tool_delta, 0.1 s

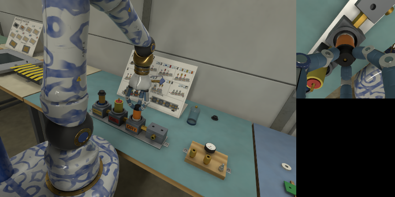R 4 370 599, 0 100 0, -29 0 -96, 23, tips 0 -18 146, 18 10 147, -17 11 147. Base. Camera 510, 6 48 87, 99 -13 0

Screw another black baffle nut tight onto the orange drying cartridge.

R500499501501500499510t500493501i504503500m494502500 B500500500
